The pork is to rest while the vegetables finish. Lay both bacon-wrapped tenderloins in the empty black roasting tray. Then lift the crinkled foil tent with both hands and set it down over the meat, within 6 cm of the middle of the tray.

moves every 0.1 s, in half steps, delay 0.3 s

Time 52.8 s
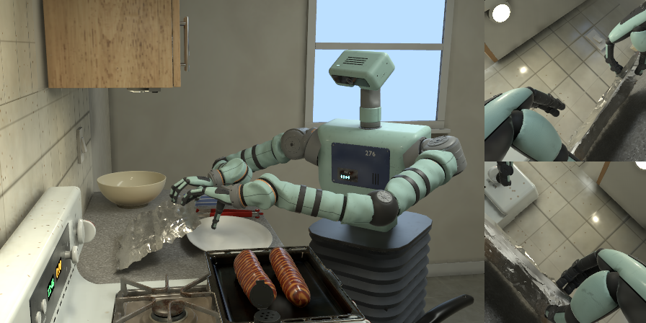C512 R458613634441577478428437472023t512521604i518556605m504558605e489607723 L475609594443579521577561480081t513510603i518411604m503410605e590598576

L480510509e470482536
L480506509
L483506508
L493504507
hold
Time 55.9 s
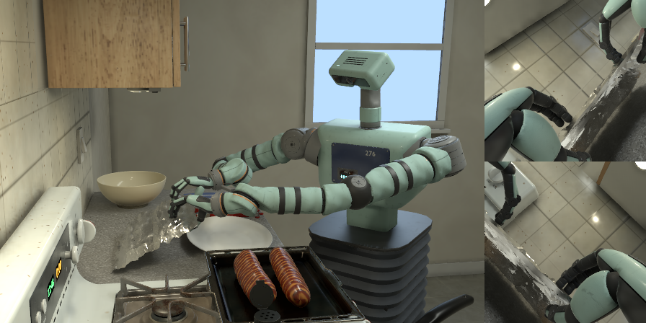C512 R458613634441577478428437472023t512521604i518556605m504558605e489607723 L464615598442579520577561480041t513488604i518437605m504433605e579592591

Lm500505500
Rt501502500i499498500 Lm500505500
Lt500496500i500502500m500501500
Lt500493499i500504499
hold
Lt500495500i500505500m500503499
Lt500498500i500503500m500504499
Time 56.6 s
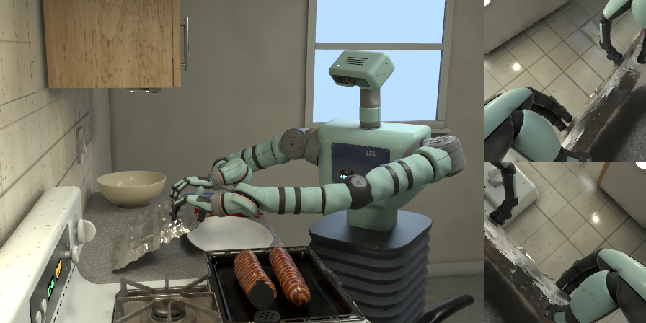C512 R458613634441577478428437472023t513521604i517556605m504557605e489607723 L464615598442579520577561480038t513488604i518437605m504439606e579592591

hold
Rt500504499i500496499m500496499
Rt500502500i500498500m500498500 Lt499499500
Rt500499500i500501500m500501500
Rt500498500m500502500
Rt500498500i500502500m500503500
Rt500497500i500503500m500503500
Rt500497500i500504500m500503500
Rt500491500i500509500m500508500
Rt500487500i500514500m500513500
Rt500486500i500514500m500513500
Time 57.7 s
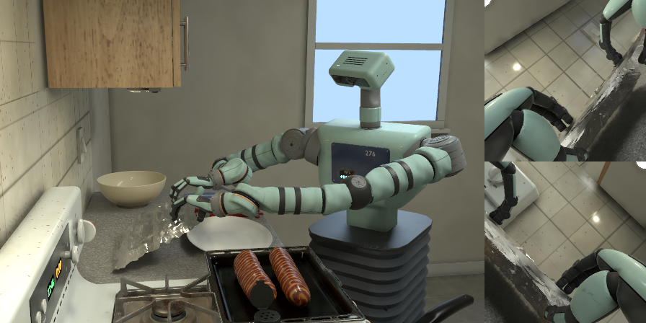C512 R458613634441578478428437472026t513520604i517558605m504559605e489607723 L464615598442579521577561480032t513484604i518439605m503440605e579592591

Rt500491500m500509500
hold
hold
hold
hold
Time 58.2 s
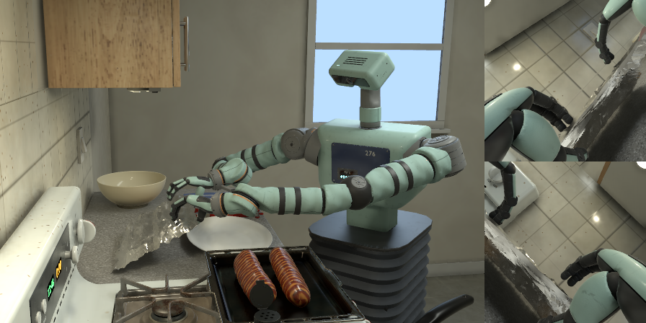C512 R458613634441578478428437472059t513504604i517575605m503575605e489607723 L464615598442579521577561480032t513484604i518439605m503440605e579592591

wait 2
R498494522498500492500
R493492545498500485500
R489490566497502479500
R486488581496504473500
R486488581495504471500
R485490571492502471500
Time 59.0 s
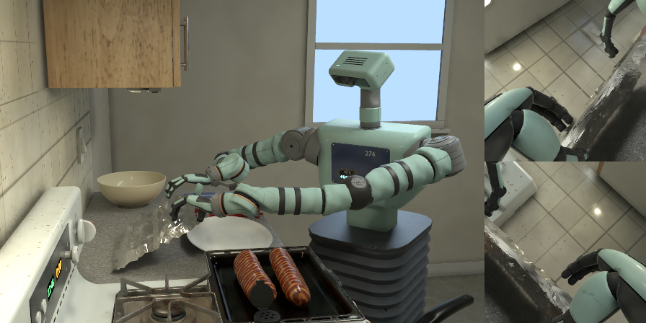C512 R457613641448582477423443473060t513503604i517575605m503576605e490602729 L464615598442579521576561480032t513484604i518439605m503440605e579592591

R489494555486504470500
R491498540482506469500
R492502528481506471500
R493506522481506471500 L504496500
R494506520479504470500
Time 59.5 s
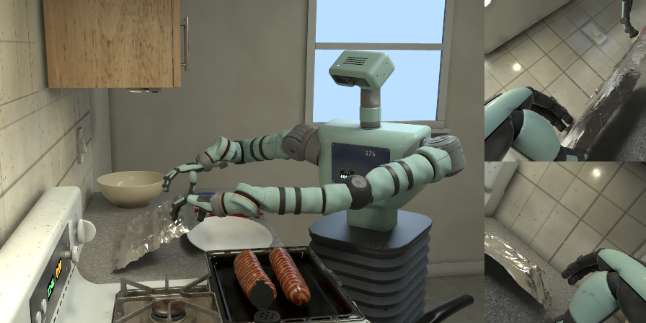C512 R454611659472591469409465479060t513503604i517575605m503576605e502596748 L464615598442579521577561480032t513484604i518439605m503440605e579592591

R494506520478504472500
R494506520478506472500
R496506521479506470500
R496506521479504470500 Lt501499500
R494506520478504472500
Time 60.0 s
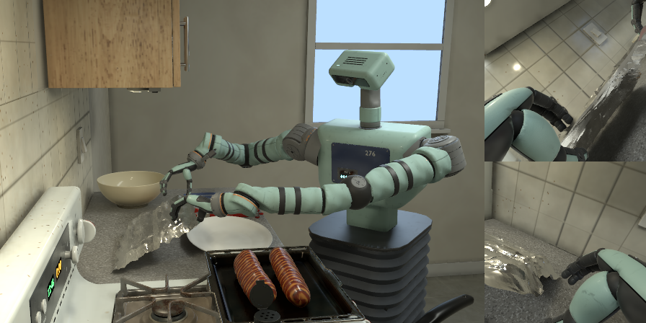C512 R452614665499586449401492489060t513503604i517575605m503576605e509600753 L464615598442579521577561480032t513484604i518439605m503440605e579592591

R495506518478504472500
R494506517479504470500
R494508513482504469500
R492506509482504469500
R492506505483502468500
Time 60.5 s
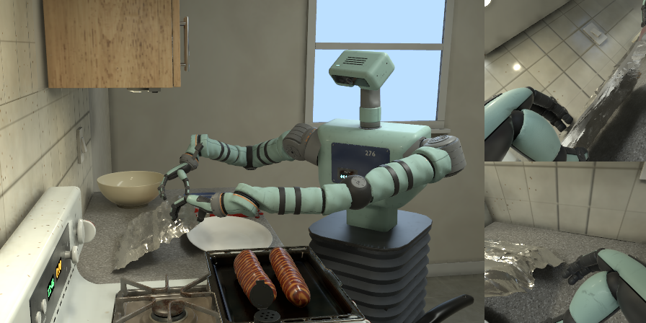C512 R450616669517572433402516492060t513503604i517575605m503576605e513602755 L464615598442579521577561480032t514484604i518439605m503440605e579592591

R492506502483500468500
R492506502483502468500
R492506502483502468500
R493504503484502469500
R494504501487502473500
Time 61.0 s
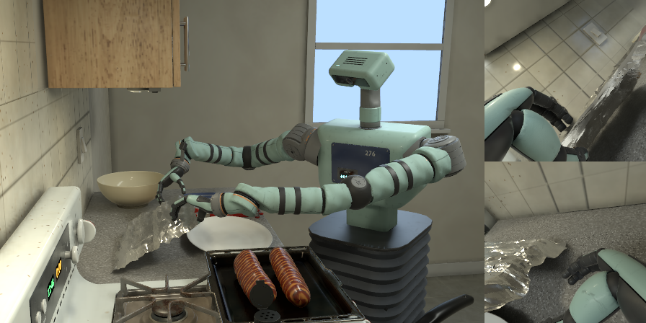C512 R448618670536551422411544489060t513503604i517575605m503576605e511602753 L464615598442579521577561480032t514484604i518439605m503440605e579592591

R496502502490500479500
R499500502491500487500
hold
hold
R503496499501500498500
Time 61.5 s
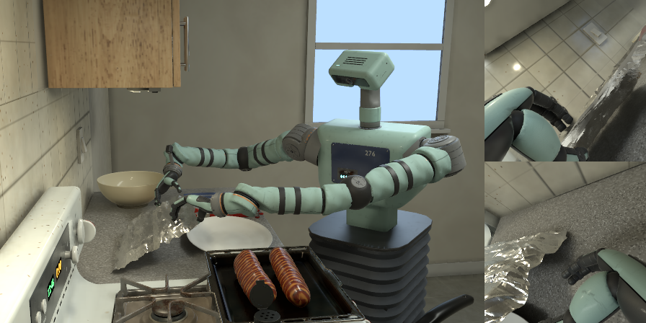C512 R446619671545529416425564482060t513503604i517575605m503576605e508603750 L464615598442579521577561480032t514484604i518439605m503440605e579592591

Lt499499500
hold
Rt508501500i500498500m500498500
Rt513501500
Rt512501499m500498500
Rt511500499
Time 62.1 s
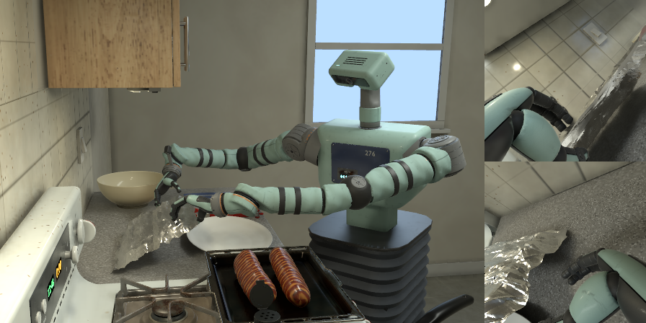C512 R446619671546528416426565482060t513503604i517575605m503576605e507602750 L464615598442579521577561480032t513484604i518439605m503440605e579592591

Rt510500499
Rt509500499
Rt509500498
Rt508500498
Rt508500498
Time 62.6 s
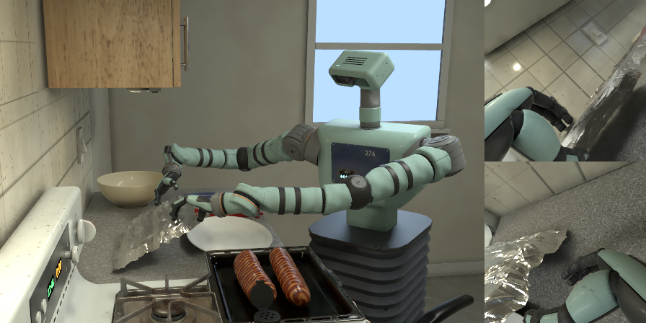C512 R446619671546528416426565482057t530504604i517573605m503574605e507602750 L464615598442579521577561480032t513484604i518439605m503440605e579592591

Rt508500498
Rt508501497
Rt508501497
Rt508501497
Rt502500499
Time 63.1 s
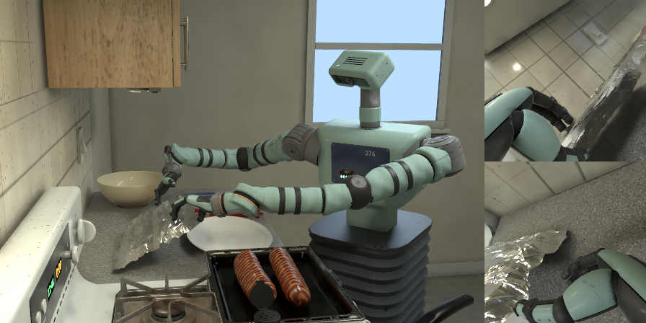C512 R446619671546528416426565482057t543504601i517573605m503574605e507602750 L464615598442579521577561480032t513484604i518439605m503440605e579592591

Rt507501497
Rt508501496
Rt508501496
Rt507501496
Rt507501496
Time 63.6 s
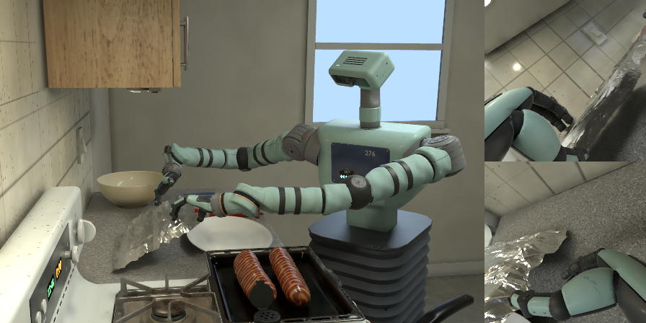C512 R446619671546528416426565482056t554505596i517573605m503574605e507602750 L464615598442579521577561480032t513484604i518439605m503440605e579592591

Rt507502496
Rt507502496
hold
hold
Rt501500499
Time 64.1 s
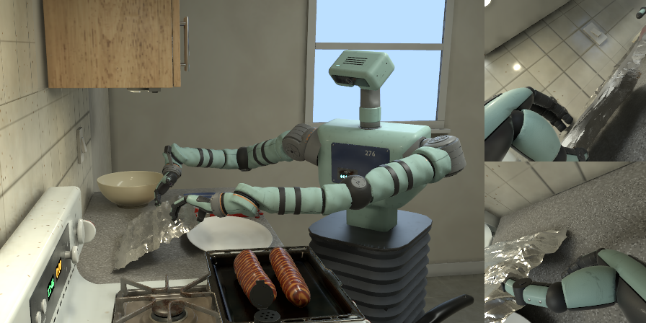C512 R446619671546528416426565482054t566507590i517573605m503574605e507602750 L464615598442579521577561480032t513484604i518439605m503440605e579592591

hold
hold
R506506483496498500500e497522486
R510516466489496498500
R511518457489496498500
R512518455489496498500
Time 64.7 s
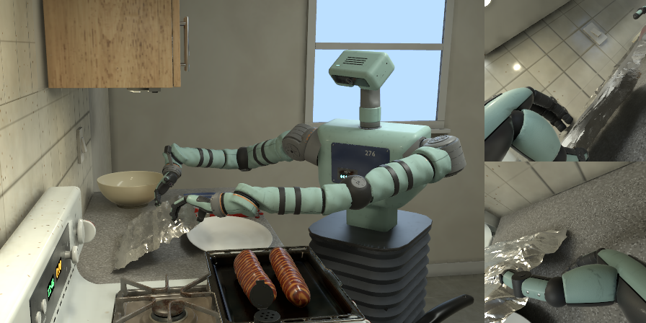C512 R446620669546527415426565480053t570508587i517573605m503574605e507604749 L464615598442579520577561480032t513484604i518439605m503440605e579592591

R511514460
R511508464
R512506467498500499500
R512506470
R508502472
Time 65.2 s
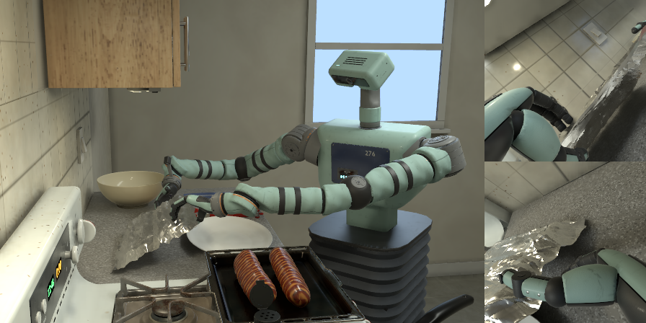C512 R449625657549520415428564474053t570508587i517573605m503574605e505611744 L464615598442579521577561480032t513484604i518439605m503440605e579592591

R509500475
R508498477
R507498478
R506498480
R506496483
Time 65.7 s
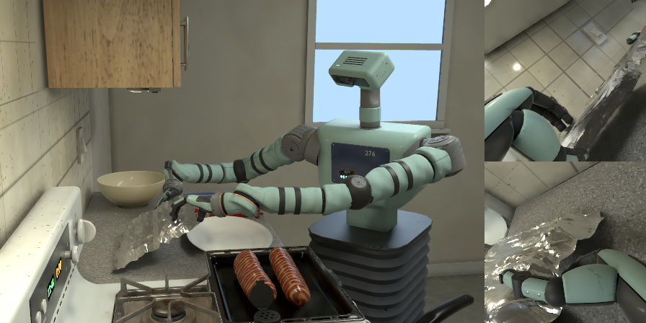C512 R450627650549519415429565473053t570508587i517573605m503574605e504613740 L464615598442579521577561480032t513484604i518439605m503440605e579592591

R504496490
hold
hold
R504496500t497499502
hold
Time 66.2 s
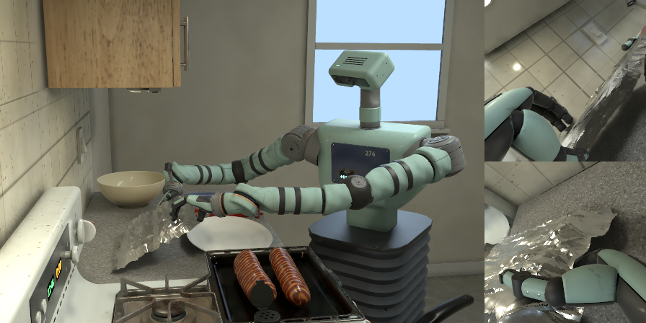C512 R451627646549519415429565473053t570508587i517573605m503574605e502613739 L464615598442579521577561480032t513484604i518439605m503440605e579592591

Rt497499502
Rt497500502
Rt497500502
Rt497500502
Rt497499502
Rt497499502
Rt496499502
Rt496500502
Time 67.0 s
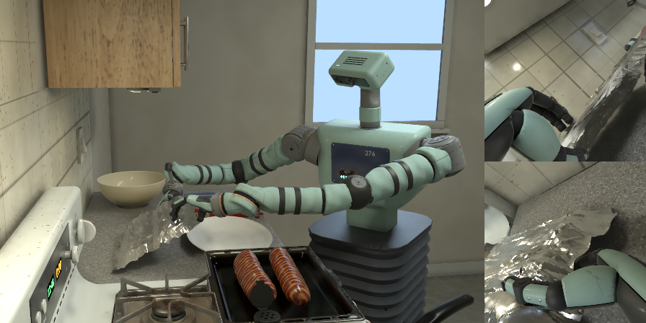C512 R451627646549519415429565473054t563507592i517573605m503574605e502613739 L464615598442579521577561480032t513484604i518439605m503440605e579592591

Rt496500502
Rt496500502
Rt496500502 Lt500499500m500502499
R502496501t496500502 Li500501500m500501500
R502494501t496500502 Lt500499500
R500492500t496500502 Lm500501500
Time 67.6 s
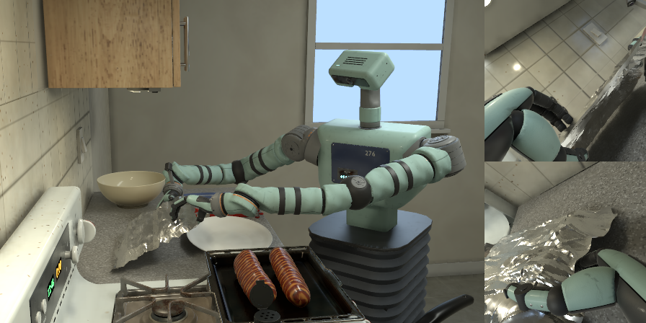C512 R451627646549519415429565473055t558506595i517573605m503574605e502613739 L464615598442579521576561480032t513485604i518439605m503440605e579592591

R500492500i501500500 Li500501500
Rt497499501
R503492499 L506494502
R504484498i501499500 L507484500
R505474496 L508474498
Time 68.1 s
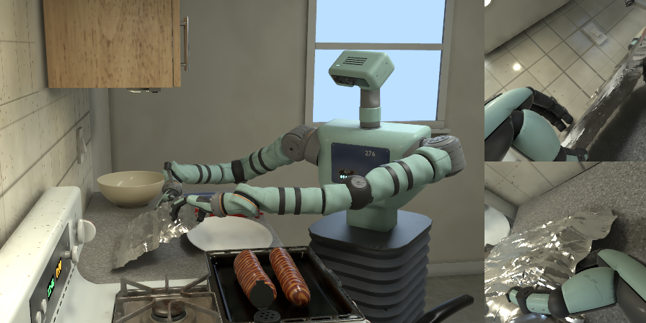C512 R450626646549519415429565473055t555505596i518573605m503574605e502612739 L464615598442579521577561480033t513485604i518439605m503439605e579592591

R506470494t498500501 L509470496m500502500e501476484
R506468494 L508468495e501472484
R506468494 L508468495t500498500i500502500e500474488
R508470495 L509470496e500476488
R508472495501498503500 L509470496m500502499e501476491
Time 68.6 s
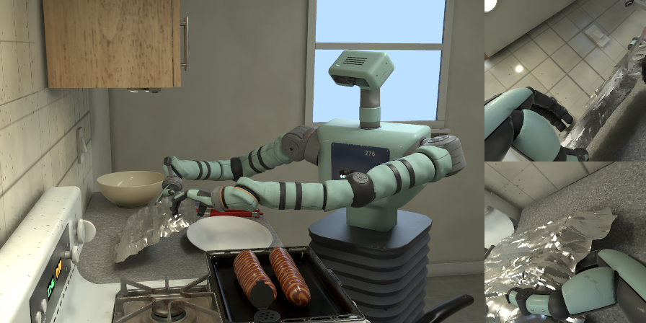C512 R451621645549519415429565473056t555505596i518572605m503574605e501610739 L464610597442579520577561480033t513485604i518439605m503440606e580590588

R505476496 L508476498i500502499e499482494
R504484498 L506484499
Lm500502499
Lt500498500
Li500502500m500503500
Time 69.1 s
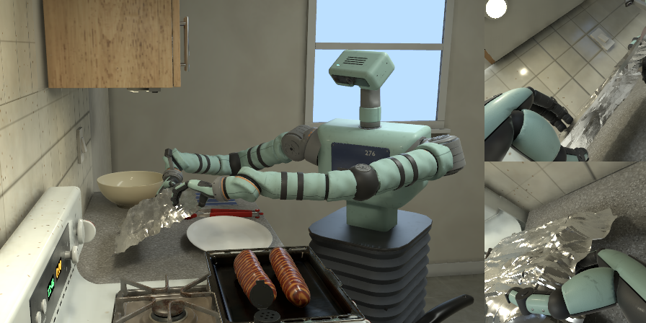C512 R452615643549519415429565473056t555505596i518572605m503574605e499606740 L465604596442579520576561480032t513484604i518439605m503440605e581583584

R506494499 L507494500
R506484487500500504500 L511484490499500502500
R506474475498498506500 L513474480498498503500
R508464465498496506500 L516466467498498503500t500497500m501503499
R510460459500498507500 L517462461500498504500
R513462454499498509500e477490473 L520462458498498506500
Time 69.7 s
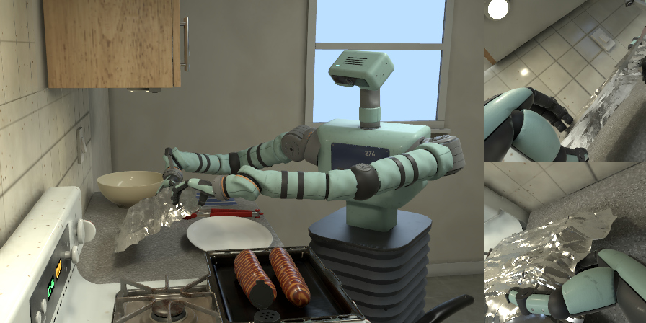C512 R452613642549519415428564473056t555505596i518572605m503574605e497605738 L466602594441578520576562480032t513484604i518440605m503440606e582582581

R517464451497496508500 L523466456497498505500
R521468445498496506500 L529470447498498503500m500503499
R526474436498498506500 L533474440500498504500
R531480429498498506500 L536482435500498504500
R533484429498498506500 L541486431499498502500
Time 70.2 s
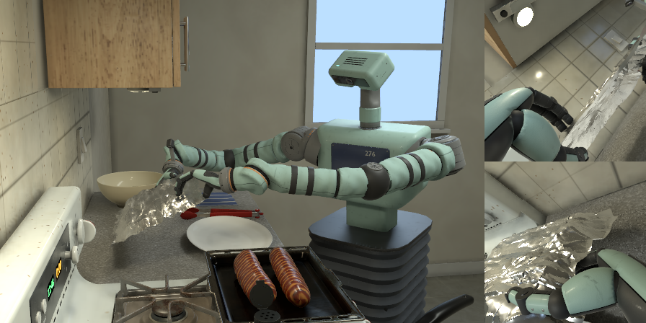C512 R454605631550521416426560470056t555505596i518572605m503574605e492601733 L469594583437576517573565481031t513484604i518440605m504440605e586581575

R536486428500498504500e477502447 L542490430499498502500
R538488429500498504500 L541490431499498502500
R538488429500498504500 L543490433499498502500e523498479
R540488430500498504500 L545490434499498502500
R546490432500498504500 L549492434499498502500
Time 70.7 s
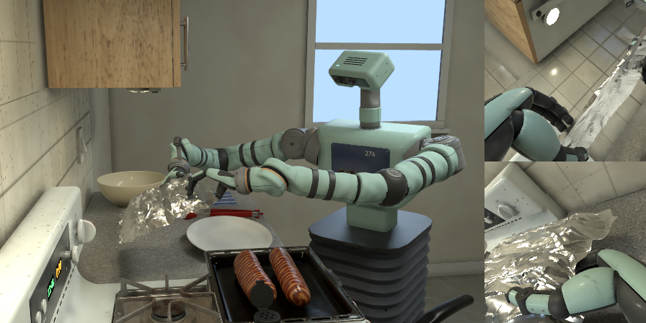C512 R462600611551522417424557468056t555505596i518572605m503573605e485599721 L478589565434573516571568482031t513484604i518440605m504441605e594583567

R549492434500498504500 L554492437500498500500i500501500
R554492437 L559492440500498500500t500499499
R560492443501498503500 L564494444500498500500m500502499
R566494449e501520439 L570494450500498500500t500499500
R569496451501498503500 L572496454500498500500
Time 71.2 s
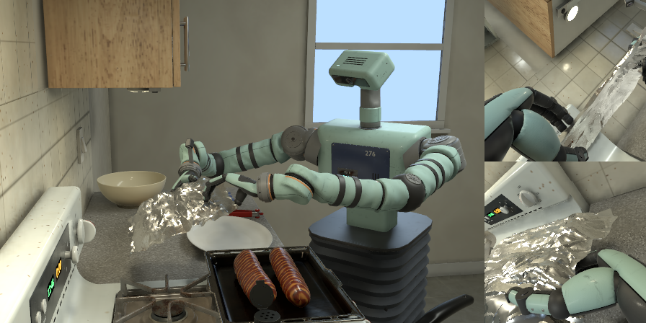C512 R472598592552523418423555466056t555505596i518572605m503573605e480600705 L490588545432572514570569483031t513484604i518440605m504441605e603584560

R573496456499498502500 L575496460e558504475
R576498463 L577496464
R579498465500498500500 L581498466498498499500m499502500
R578498467 L580500468
R578498467 L580500468501500498500
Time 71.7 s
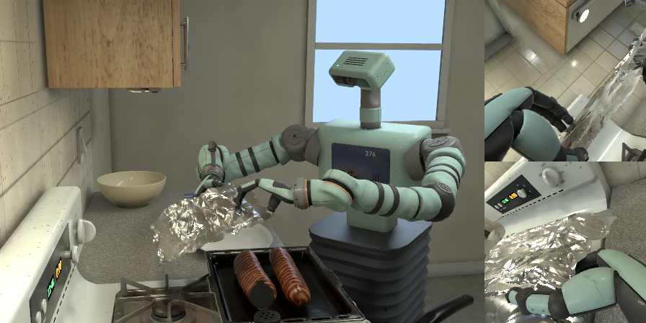C512 R492598576554523419424554465056t555505596i518572605m503573605e481605687 L511587530431571512570570484031t513484604i518440605m504441605e622587550

R578500467 L578500467
R573504468502498501500 L574502469501500498500
R563510471 L565508473m501501499
R544516479500498500500 L546514480
R526520486 L527520487i499500500m501501500
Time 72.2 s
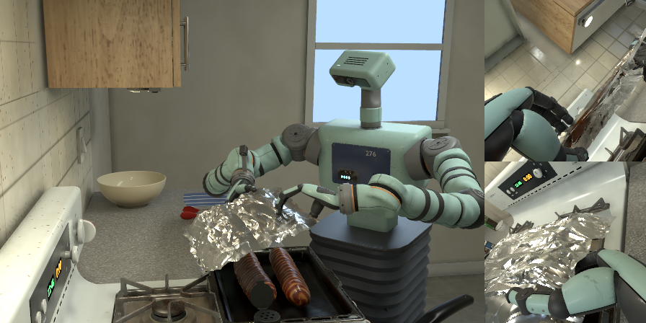C512 R513599566554523419424554464056t555505596i518572605m503573605e486609671 L533587520431571511570570485031t513484604i518440605m503441605e639590547

R515524491e525532487 L514524490499500497500
R510526492500500500500e531542492 L507526493
R504526493e524532496 L506526494
R505524496500500500500 L505522496i501500500
R503512499 L503510499
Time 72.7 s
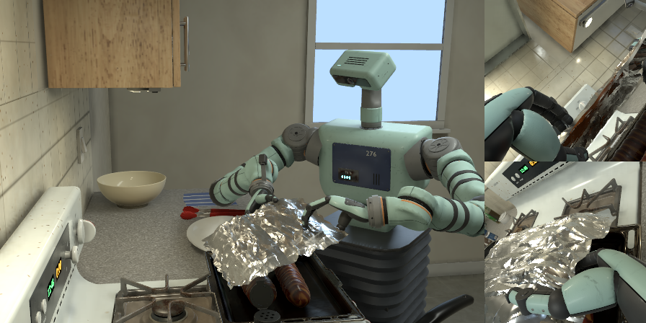C512 R522604561555523420425555464056t555505596i518572605m503573605e491614666 L542593515431572512570570485031t513484604i517440605m503441605e643593548

L501500503
hold
hold
hold
hold
L498498503
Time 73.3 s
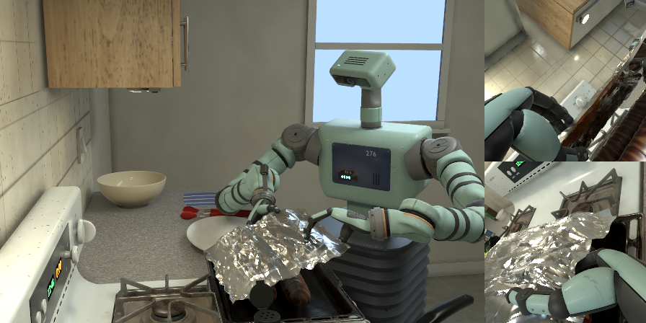C512 R523609559555522420425555464056t555505596i518572605m503573605e494619665 L543598513432572512571569485031t513484604i518439605m504440605e643596549

R499496502 Li500501500
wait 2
R501498503 Lt500499500
Lt499500500
R502500504 L501500503
R503506502 L501508503501500498500
R505510503502500501500 L503514502
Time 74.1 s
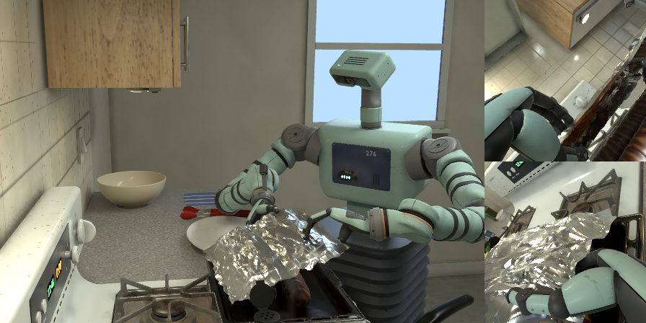C512 R523609559555522420425555464056t555505596i518572605m503573605e494619666 L542598514432572512571569485031t513484604i518440605m504441605e643596549

R505512503e513516499 L505514503501500498500t500499500
R506514502502500501500e518522497 L503514502
R506514502e518520497 L503514502501502498500
R505508503502500501500e514516497 L503510502
Lt501499500
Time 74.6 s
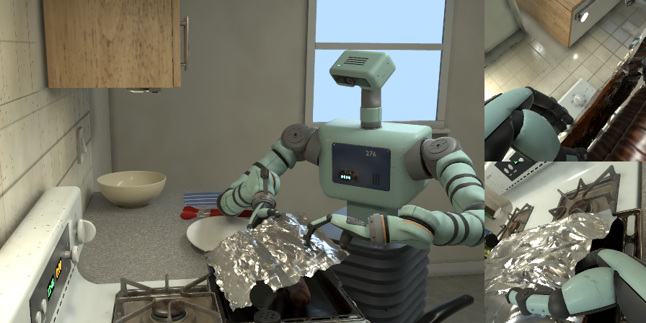C512 R524613559555523420425556465056t555505596i518572605m503573605e497622666 L543602513432572512571569486031t512484604i518440605m504441605e643598549

Rt497500501i499501500
R499498502500500500500t497501502
hold
Ri499501500
hold
Rt498502501i500501500 Lt499498500
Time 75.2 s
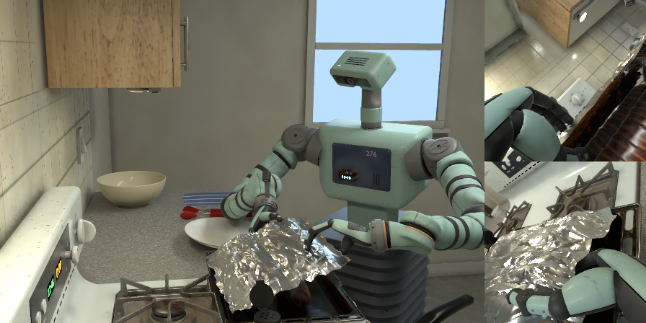C512 R524614559555524420425556465056t553504596i518573605m503573605e498624666 L543604513432572513571569486032t513485604i518440605m504440605e643599549

Ri501500500
Lm500503499
hold
Lt500497500
Rt501499499
Rt501498499i500499500
hold
Rt501499499 L498498503
hold
Rt501501500
Rt501502500 L500496504m500504499
Li500501499
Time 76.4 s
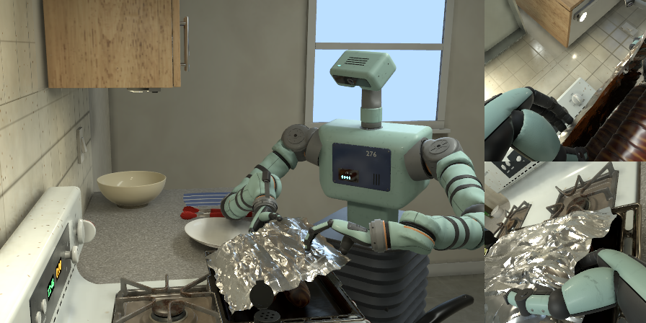C512 R524614559555524420425556465057t555503596i518573605m503573605e498624666 L543604513432572513571569486032t513484604i518439605m503440605e642599549

Rt501502500
hold
hold
Rt504502498
R497496505t502502499
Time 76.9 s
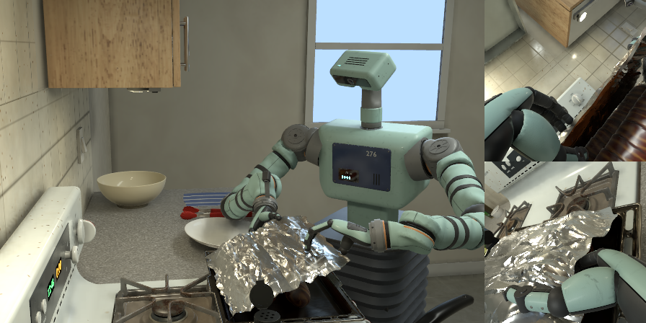C512 R524614559555524420425556465056t558504595i518573605m503573605e498624666 L543604513432572513571569486031t513484604i518440604m503440605e643599549

R494494517502498504500t502502498 Li500500501
R488492530505494508500t504501498
R484488540505490510500t506500496 Lt500499500m500504500
R484486544506490513500t507500496 Lt500499499
R484488544506490513500t506501496
R485486542507488512500
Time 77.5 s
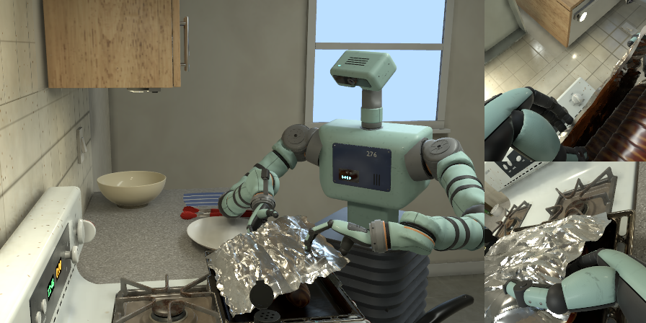C512 R522613564557529423423553464054t564506591i518573605m503573605e495622670 L543604513432572513571569486031t513483604i518440605m503441605e643599549

R487482539508488514500 Lt499500500m501503499
R487478539508488517500
R486468541508486517500
R484458544509482520500 Lm500502499
R484456547509480523500
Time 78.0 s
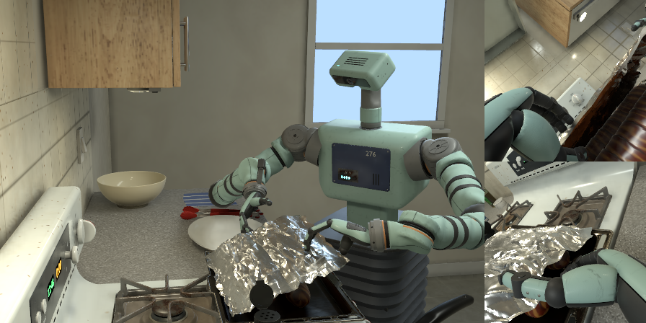C512 R518610576559542431420544459053t570507587i518573605m503573605e487615678 L543604513432572513571569486031t513484604i518440605m504441606e643599549

R485454545509482523500
R486456544510482521500 Lm500502499
R486458541509482520500 Li500499500m500498500
R490466531506486516500 Lt500499501m500496501
R495478523505490510500 Lm500496501
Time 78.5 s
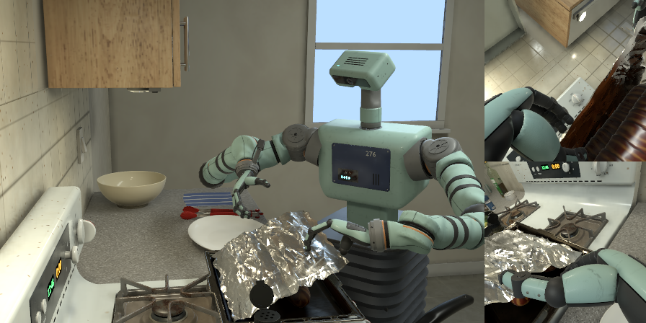C512 R514600587559558444420533450053t570507587i518573605m503573605e480602684 L543604514433573513571569486030t512484604i518440605m503443605e643599549

R497486512
hold
hold
hold
hold
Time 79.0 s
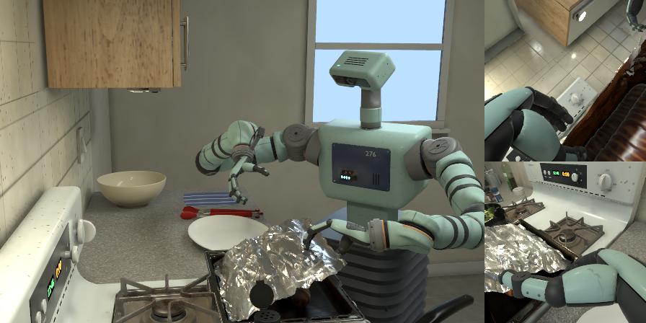C512 R512594594558567453422527444053t570507587i518573605m503573605e477592689 L543604513433573513571568486032t512483605i518439605m503439605e643598549

Lt500496500i500503500m500503500
Lt500494500i500505500m500505500
Li500505500m500506500
Lt500495500i500506500m500506500
Lt500496500i500506500m500506500
Lt500499499i500502499m500501499
Lt500497499i500502499m500502499
L505506503500500504500
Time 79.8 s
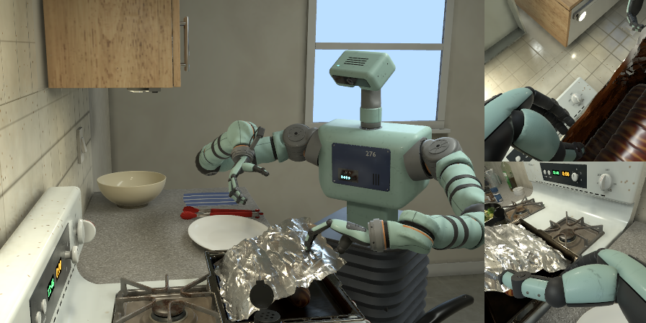C512 R512594594558566453422527444053t570507587i518573605m503573605e477592689 L543604514433573513571569486020t513477605i518445606m503445606e643598549

L508512503498500511500t500496499i500503499m500502499e496534514
L511514502498498515500e495544518
L512516503496498517500e497542519
L512518503496500517500e494538517
L510518504498500515500t500499500e491536518
L508516503498500515500e488534519
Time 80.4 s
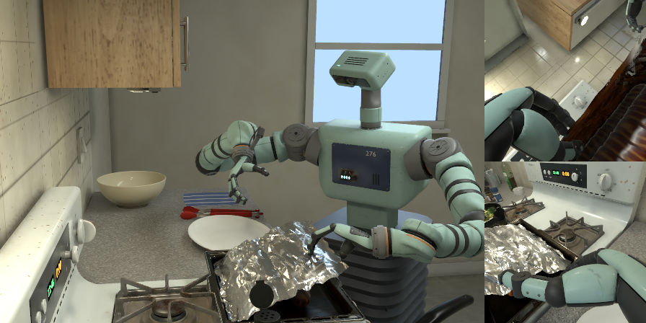C512 R512594594558566453422527444053t570507587i518573605m503573605e477592689 L544606514426566512565575486016t513474604i518446605m503446605e643607553

L508516503498498515500m500501500e486530517
L506516502497498512500e485528519
L506516502497498512500e482526517
L505516503497500512500e483524515
L503512502498500511500e483516513
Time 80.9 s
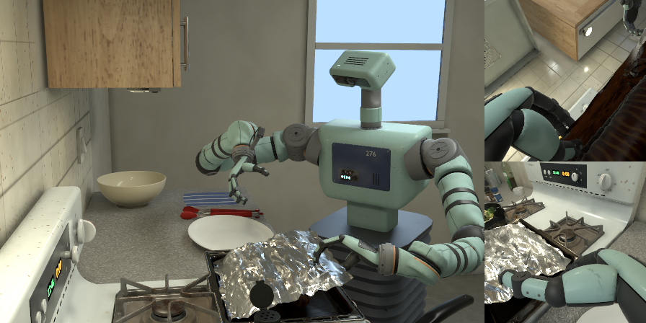C512 R512594594558566453422527444053t570507587i518573605m503573605e477592689 L547611514417555510553583484015t513474604i518446605m503446605e641616558

L502506501
hold
hold
hold
Li500501500
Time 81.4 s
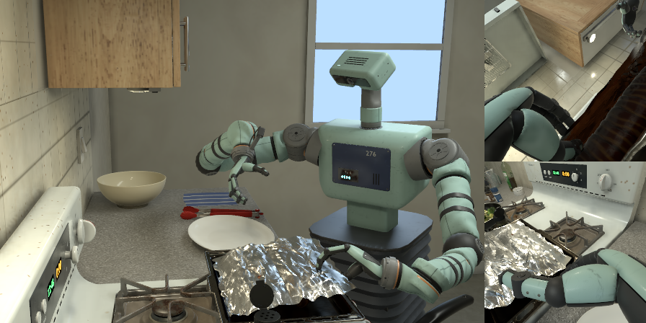C512 R512594594558567453422527444053t570507587i518573605m503573605e477592689 L547614514412548508546587483015t513474604i518446605m503446605e639621561

L501498503t500499500i500501500m500501500
Lt500501500i500499500m500499500
Lt500502500i500498500m500498500
Lt500503500i500497500m500497500
Lt500503500i500497500m500496500
Lt500509500i500490500m500491500
Lt500512500i500489500m500489500
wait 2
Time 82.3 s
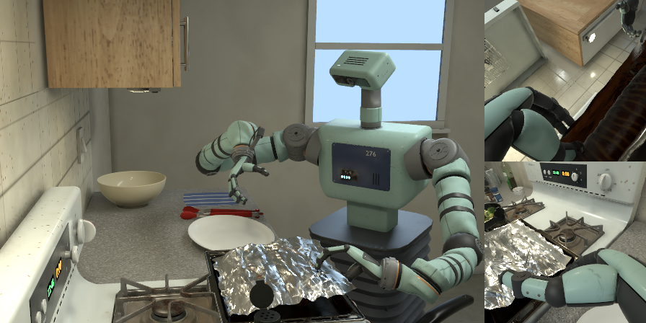C512 R512595594558566453422528444053t570507587i518573605m503573605e477592689 L547615514413548508546587483021t513477604i518443605m503443605e639621561

hold
hold
Lt500501500
L503498502t500501501
L512498500
L523496501
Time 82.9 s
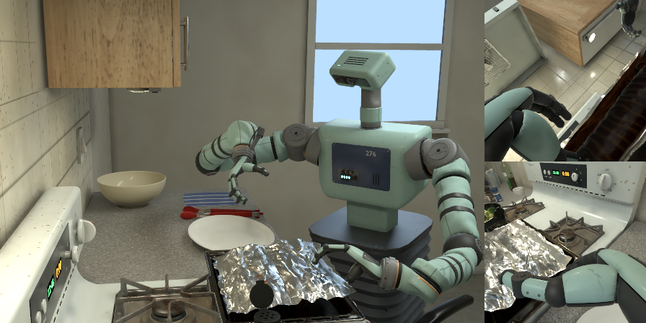C512 R512595594558566453422527444053t570507587i518573605m503573605e477592689 L547615514413548508546587483044t512489604i518432605m503432605e639621561

L531496500
L533496500
L534496498e508508505
L533496500e506510506
L533496500
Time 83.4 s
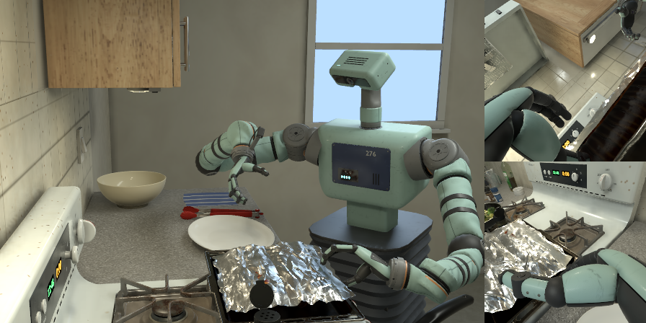C512 R512594594558566453422527444053t570507587i518573605m503573605e477592689 L552615513413548508546587483045t512490605i518432605m503432605e642621561

L533494497
L530486498500500496500
L523470498502500489500
L517454496505502482500
L513440494504502474500
